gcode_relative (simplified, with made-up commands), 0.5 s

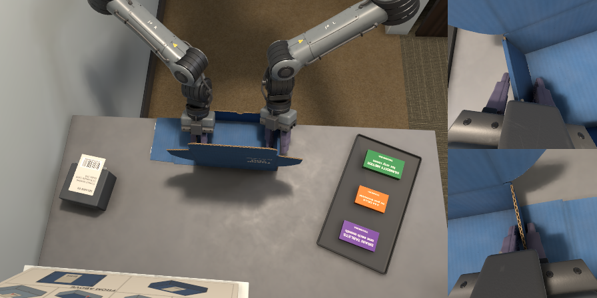R 639 -86 821, 55 3 -83, 7 -100 1, 18. L 609 151 844, 59 10 -80, -32 -88 -35, 42. Base. Camera 1014 114 1903, -33 -11 -94, -16 99 -6

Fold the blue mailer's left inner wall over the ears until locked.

T1 G91 G1 X0.2 Y-0.1 Z-6.1 A0.0 B0.0 C0.0 S18.0
T2 G91 G1 X7.7 Y3.4 Z-3.4 A-0.1 B-0.1 C-1.3 S32.1
